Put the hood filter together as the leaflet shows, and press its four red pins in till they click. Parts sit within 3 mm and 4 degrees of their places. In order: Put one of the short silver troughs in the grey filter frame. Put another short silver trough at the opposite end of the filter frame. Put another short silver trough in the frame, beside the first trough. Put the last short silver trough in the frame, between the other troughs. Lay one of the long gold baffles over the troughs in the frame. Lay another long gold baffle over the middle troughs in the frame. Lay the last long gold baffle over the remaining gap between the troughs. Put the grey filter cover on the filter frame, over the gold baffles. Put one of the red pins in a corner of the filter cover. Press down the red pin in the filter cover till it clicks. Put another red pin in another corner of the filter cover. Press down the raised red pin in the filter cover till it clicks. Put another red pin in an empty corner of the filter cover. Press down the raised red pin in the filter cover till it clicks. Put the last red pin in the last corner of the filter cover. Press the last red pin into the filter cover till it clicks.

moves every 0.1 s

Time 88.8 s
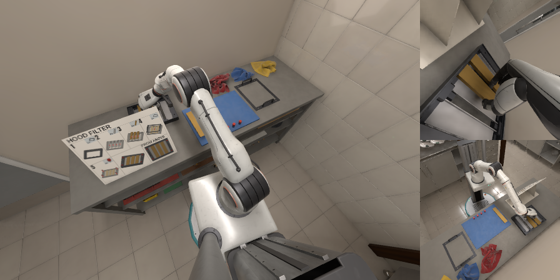C560 R396685418483594530409497458020t520540677i522600678m509564589r486561579l469559572e484570344

R501500499
hold
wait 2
Rt501507499i501493499
Rt499500500i500499500
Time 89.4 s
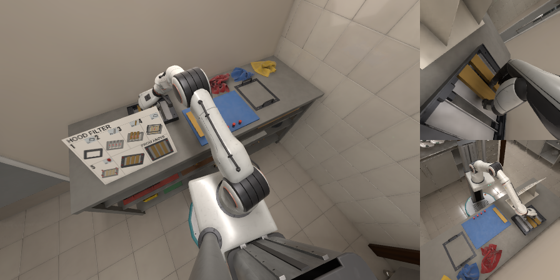C560 R396685418483594530409497458021t520540677i522600678m509564589r486561579l469559572e484571344

Rt500499500i500501500
R501497500t500499500i500502500
R501492500t500498500i500502500
R502485499t500498500i500503500
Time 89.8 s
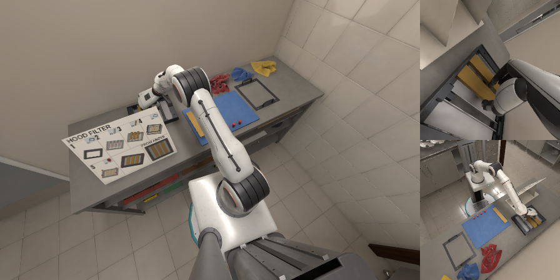C560 R396683418483594530409497458024t519537677i522603678m509564589r486561579l469559572e484570343

R508473497t501493500i500503500m500499506r500498505l500498504
R516466495i500501500m500498510l500498505
R530473491i500498500m500498510r500496506l501498508
R544486486500499500500t501498500m500500508r500498507l501499506
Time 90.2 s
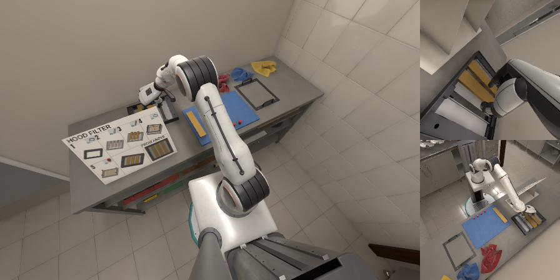C560 R405672416483594531409497458030t520531677i522603678m509561600r486557586l469557579e489560339

R551495484499498500500m500500506r500499506l500500504
R552498484499498500500r500501505l500500502
R553500484499498499500r500500503l500500502
R553500484499498499500m500501501r500500503
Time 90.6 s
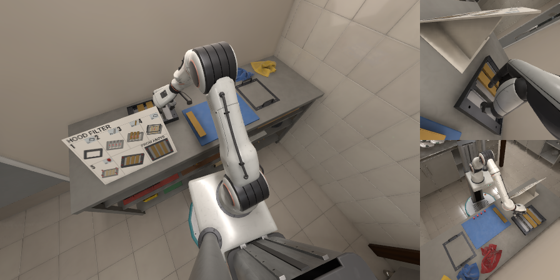C560 R427671409481593530411497455030t521530677i522603678m509561605r486557592l469556583e500549335

R553500483499498499500l501499502
R553501484499498499500
R553501484499498499500
R553501484
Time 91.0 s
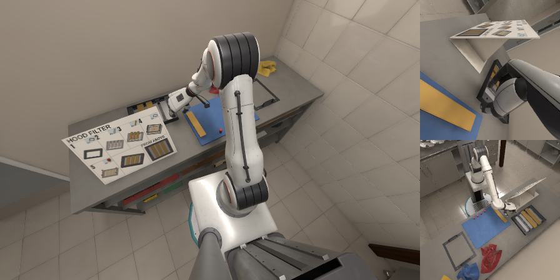C560 R450671403480593530412496453031t521530677i522603678m509562605r486557594l470555584e510542330

R552500483499498499500
R551502484
R543511487499499498500
R532520490
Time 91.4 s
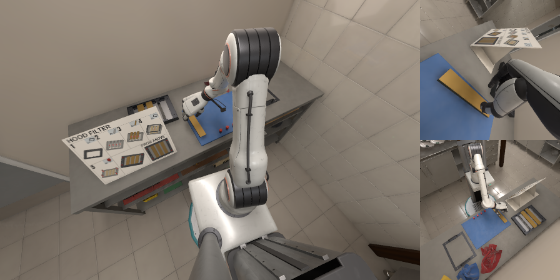C560 R470674397480594529413496451031t521530677i522603678m509562605r486557594l470555585e519538328

R519521493
R507515497
R501508499
R500503500
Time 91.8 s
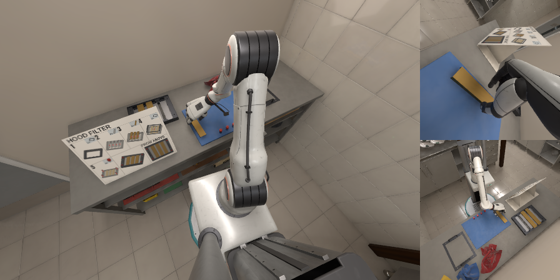C560 R473680396481594528413497451031t521530677i522603678m509562605r486557594l470555585e520541331

hold
hold
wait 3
R500500498
hold
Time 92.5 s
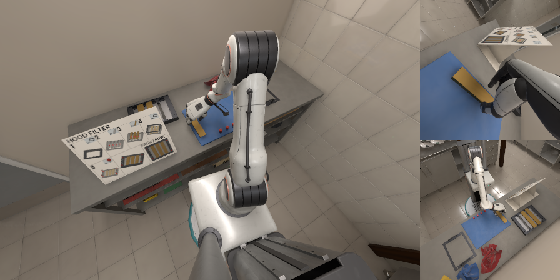C560 R473680396481594528413497451031t521530677i522603678m509562605r486557594l470555585e520541331

hold
hold
R501505498
R501511497
R500512497
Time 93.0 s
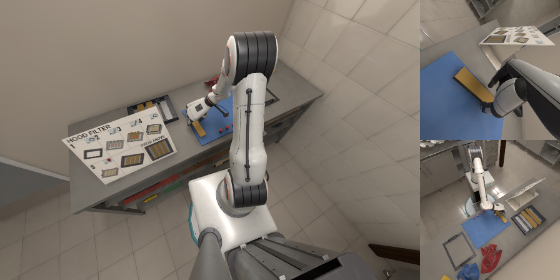C560 R473683395481594528413497451031t521530677i522603678m509562605r486557594l470555585e520542332

R500509498
R501505498
R501503499
hold
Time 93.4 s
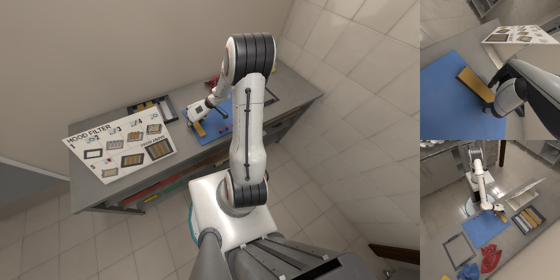C560 R473685395481594529413498451030t520531677i522603678m509562605r486557594l470555585e520543334

R500502499500500501500t502499500
hold
Rt503499500
Rt502502500i499496499
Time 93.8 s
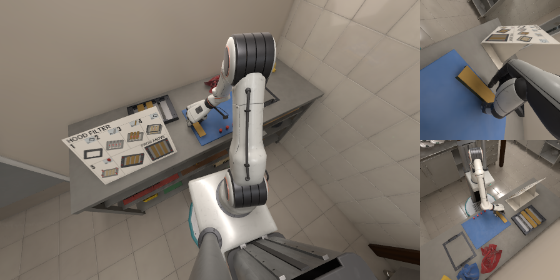C560 R473685395481594529413498451030t520530676i522603678m509562605r486557594l470555585e520543333

Rt502504500i500494499
Ri500495500
Ri500497500
Rt501505500i499496500
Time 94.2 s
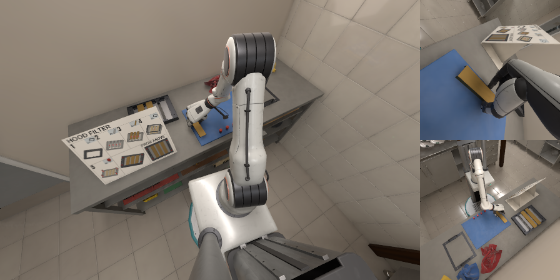C560 R473685395481594529413498451027t520531676i522598678m509562605r486557594l470555585e520543333

Ri499496500
Ri500501500
Rt501506500
Rt502504499i501496499
Rt502510498i501489498m500500497r500501497l500500498
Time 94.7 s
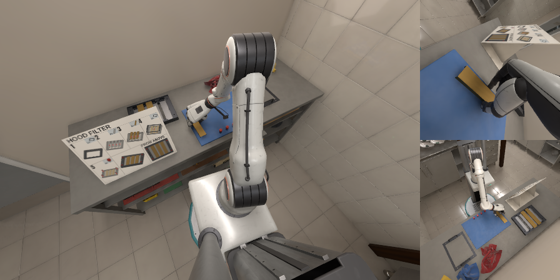C560 R473685395482594529413498452025t520532677i522595678m509562605r486557594l470555584e520543333

Rt503515497i502485497m500499495r500500496l501500496
R499502499t503517497i502486497r500500496l501501496
R499501499i501488497m500500495r500500496l501501496
R499498499m500500495r500500496l501501496
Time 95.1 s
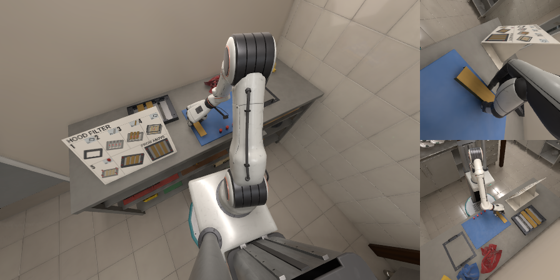C560 R473685395482594529413498452023t520532677i522592677m509562599r486557588l470557579e520543333

R499492499m500500496r499500496
R500481499t502515497i501490498m500500496r499501496l500501497
R499471500t501509499i501494499m500500496r500501496l500501497
R488469505t500507499i500495499m500500496r500501496l500501497
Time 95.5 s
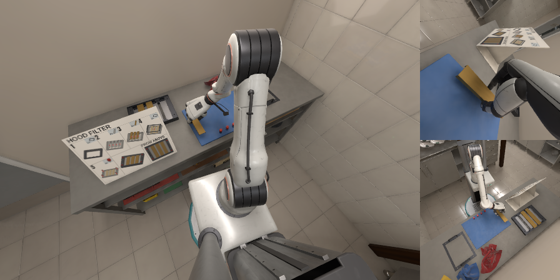C560 R472676396481594529413497451023t521533677i522594678m509562593r486558583l470558575e520539329

R474473512500501500500t500508498i501492498m500501497r500501497l500501497
R463484517t500510498i501491498m500501497r499502498
R457494519501501500500t500512498i501489498m500502498r499502498l500501499
R455499520502501501500t501513498i502488497
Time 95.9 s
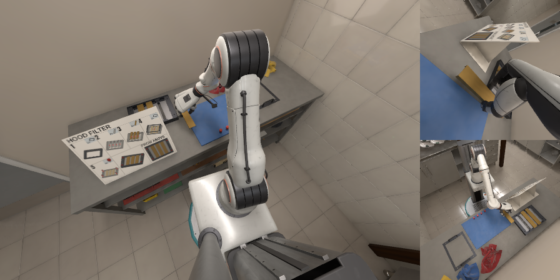C560 R455671403482594530412498453023t520534676i521594678m509564589r486560580l469559572e514540329

R454499521502501502500t501514497i502486496r500502499
R455499520502502502500t501515497i502485496
R456499520
R456498520502501501500
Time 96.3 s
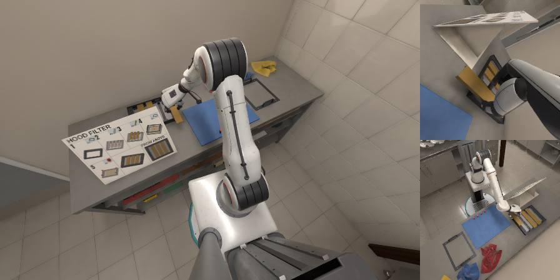C560 R435671412482593531411498454023t520534677i521594678m509564589r486561580l469559572e506546334

R455498521502502502500
R454499521502502502500
R457500521
R464506518502501501500
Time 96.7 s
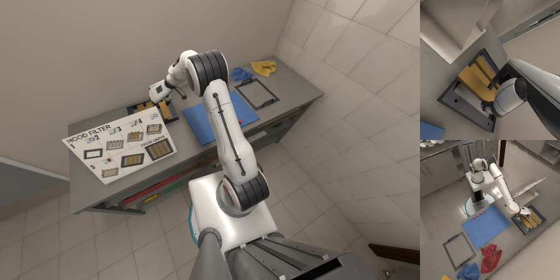C560 R417671420482593532410498456023t520534677i521594678m509564589r486561580l469559572e496556340

R472512513
R485513507502500502500
R495509503
R501505501
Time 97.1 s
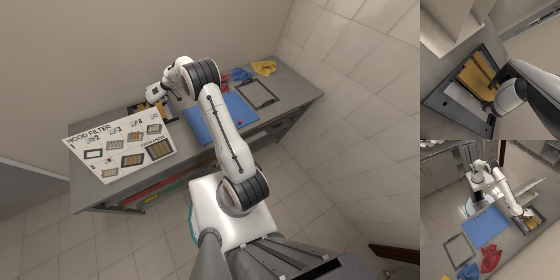C560 R409676424482592534410498456023t520534677i521594678m509564589r486561580l469559572e491563343

R502503500
hold
R501500499t500515497
hold
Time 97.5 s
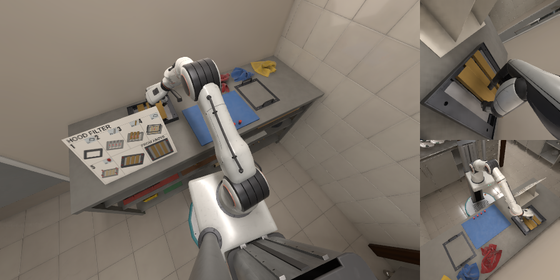C560 R409677424481592534410498456023t520534677i521594678m509564589r486561580l469559572e491563343

hold
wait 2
R502499500
hold
hold
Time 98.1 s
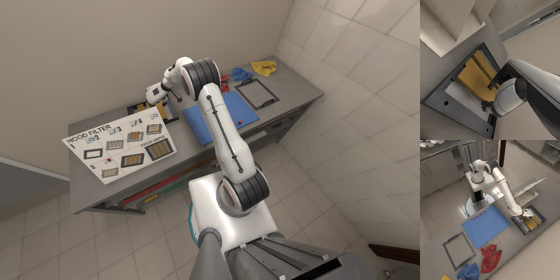C560 R409678424481592534410498456023t520534677i521594678m509564589r486561580l469559572e491564343

R502498499
hold
hold
R500503500
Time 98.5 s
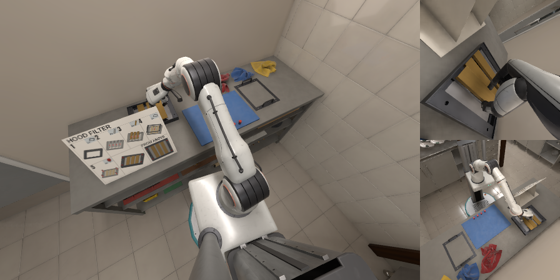C560 R409678425481592534410498456023t520534677i521594678m509564589r486561580l469559572e492563343

R500506500
R500508500
R501506499
R502505498
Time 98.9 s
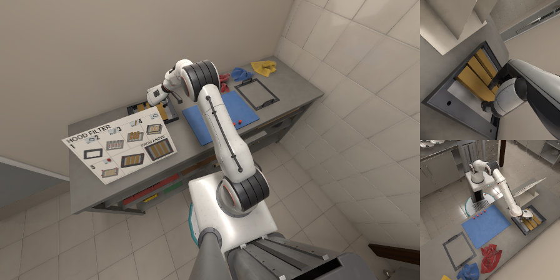C560 R409681424481592534410498456023t520534677i521594678m509564589r486561580l469559572e491565344

R502504497500500500500
R502505499498500499500
R502505501497500499500
R502505501497500499500
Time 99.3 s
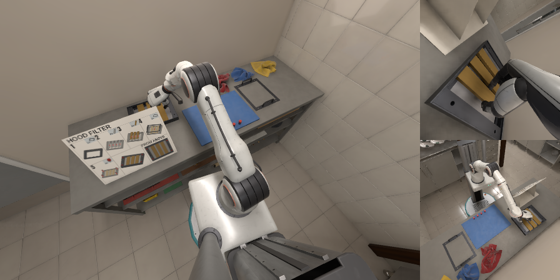C560 R409684424482593531410497457023t520534677i521594678m509564589r486561580l469559572e490568346

R501503500
R501502500
R501501499500500500500
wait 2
Rt500507498i501493498
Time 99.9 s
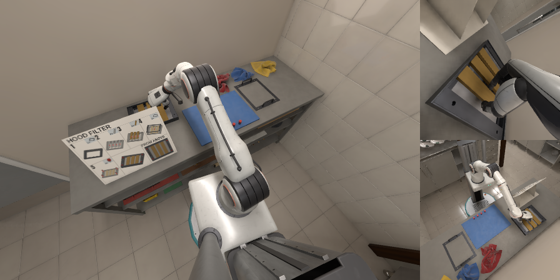C560 R409685424483594530410497457024t519533676i521594678m509564589r486561580l469559572e490569346

R501498500t501500500i500499500
Rt500499500i500501500
R501497500t500499500i500502500
R501492499t500498500i500502500
R501484499t500498500i500502500
R503470499t501497500i500506500m500499506r500497504l501498503
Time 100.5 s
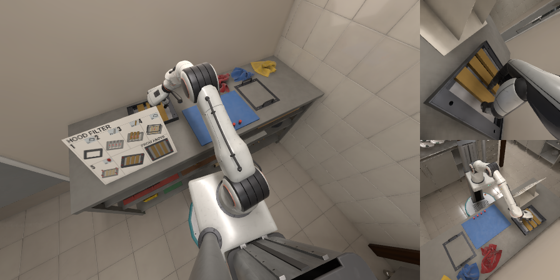C560 R409682424483594530410498457028t519531677i521597678m509564589r486561580l469559572e491567346

R507461500t501499500m500499508r500496505l501496505
R522466501500503500500t501500500m499500508r500498509l501497507
R537480502499506499500m499500508r500500506
R548490504499508500500m500500503r500500503
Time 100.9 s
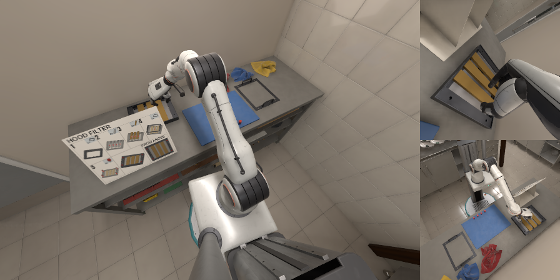C560 R418669425485594531408498461031t520530677i521603678m509563600r486558588l469556580e496558341

R553496504500509500500m500500503r500500503l501500502
R555500504500510500500m500500503l500500502
R555500504499511499500m500499504r500500503l500500503
R554499504499512499500r500500503
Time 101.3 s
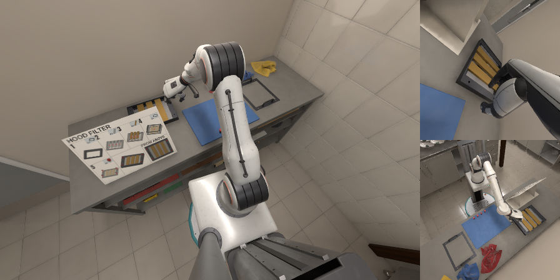C560 R438668428488594533404497473031t521530677i521603678m509562603r486558591l469555582e507550338

R555499504500512499500m500500502r500499502l501500502
R555500504500513499500
R554500505499514499500
R554499505499515499500
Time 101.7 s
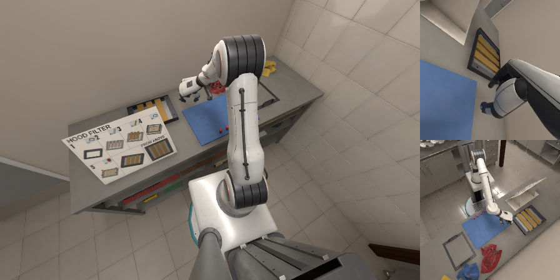C560 R465668430495594534400497495031t521530677i521603678m509562605r486557594l470555584e516544334

R554499504500515499500
R554499504500515498500
R554500505500516498500
R553500505500517499500
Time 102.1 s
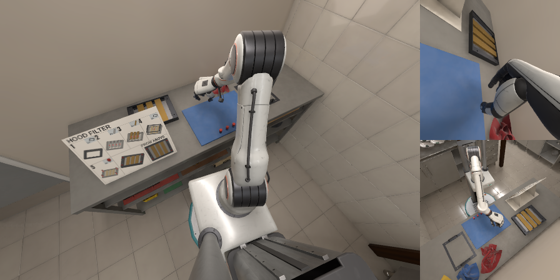C560 R487668433503594534401498515031t521530677i521603678m509562605r486557594l470555584e524540331

R553499505500516499500
R554499505500516498500
R553500505500516499500
R553499505500517499500
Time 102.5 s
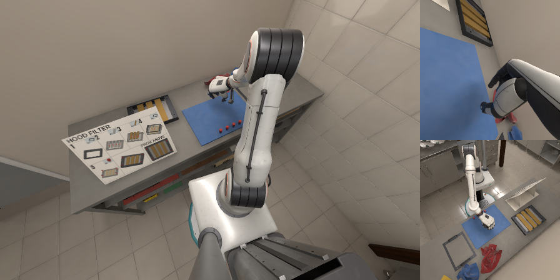C560 R513668435512594531409498542031t521530677i521603678m509562605r486557594l470555584e531539328

R554499505500517498500
R553499505500516498500
R553499505500515499500
R554499505500515499500
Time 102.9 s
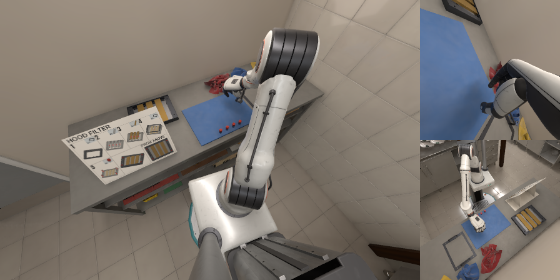C560 R538668438520594527422498563031t521530677i521603678m509562605r486557594l470555584e538539327

R554499505500515499500
R553499506500514499500
R553499505500514498500
R553499505500514498500
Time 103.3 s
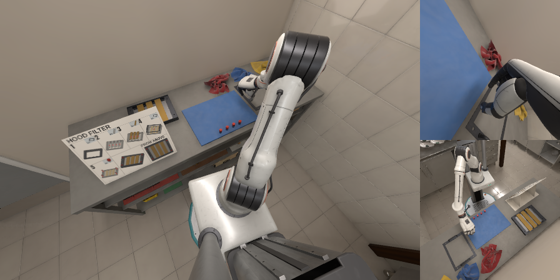C560 R562669440525594521438499578031t521530677i521603678m509562605r486557594l470555584e544541328

R554499505500513499500
R554499505500512499500
R553498506500511499500
R552498505500509498500
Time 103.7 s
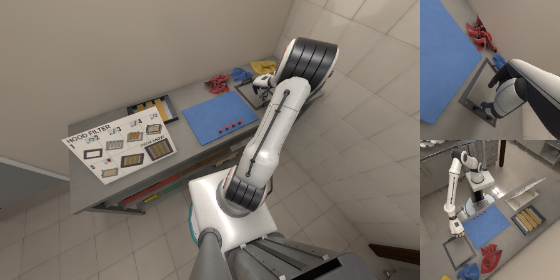C560 R586668443529594516453500589031t521530677i521603678m509562605r486557594l470555584e552545330

R549500505500508498500
R542505504501507499500
R531511503501505499500
R517513501
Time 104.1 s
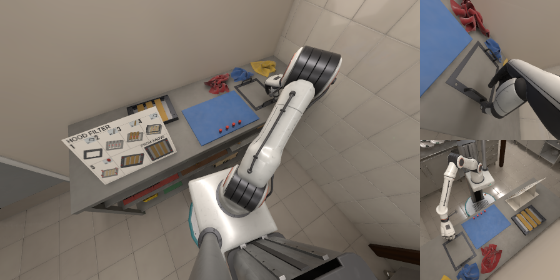C560 R605671445531594513463500593031t521530677i521603678m509562605r486557594l470555584e559551333

R505512500
R499507500
hold
R499500500
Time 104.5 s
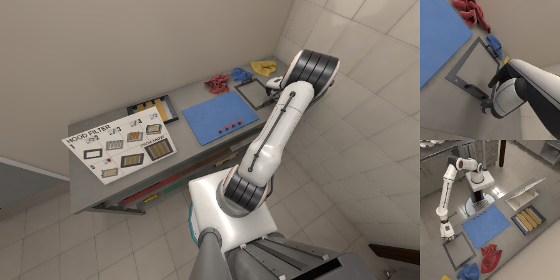C560 R607675445532594513463500593031t521530677i521603678m509562605r486557594l470555584e560553335

R499499499
hold
R499498499
hold
hold
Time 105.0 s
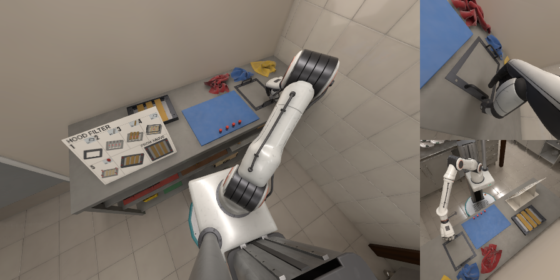C560 R607675445532594513463500593031t521530677i521603678m509562605r486557594l470555584e560553335

R498499499
R497499498
hold
hold
hold
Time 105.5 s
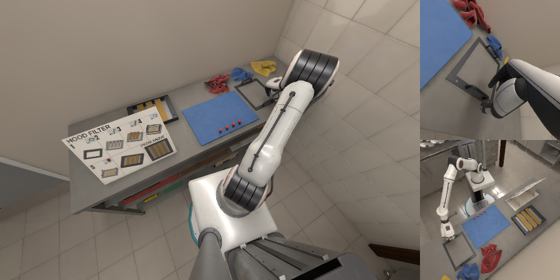C560 R606675445532594513463500593031t521530677i521603678m509562605r486557594l470555584e560553335

R499505501t501502500i500498500
R498512503t501505500i500495500
R498520503
R499523501500500500500t500504500i500495500
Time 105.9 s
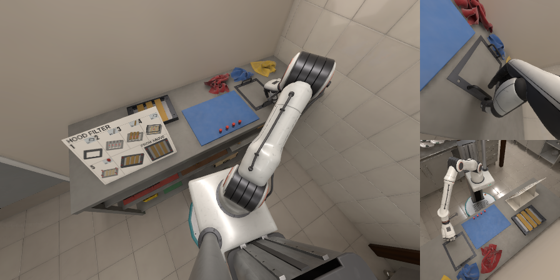C560 R606681446532594513463500593025t521534677i522599678m509562605r486557594l470555584e561556337

R500519499t500504500i500496500
R500510499i500496499m500500499
R499503499t500501500i500498500m499500500
R499501499t500502499i500497499
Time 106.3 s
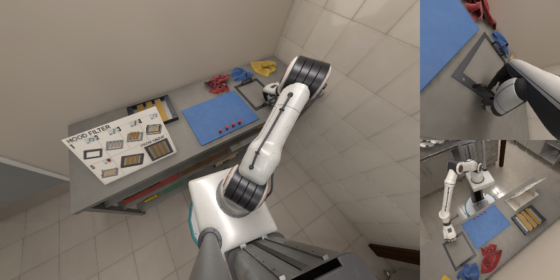C560 R606687446532594512463500593020t522537677i522595678m509562605r486557594l470555584e562559339

R499500499t500508498i500492498m500500497r500501497l500501497
Rt500502500i500498500m501500500r499500500l501500500
Rt500505499i500495499m500500498r500500498l500500498
Rt499496501i499505501m500500502r500500502l500499502
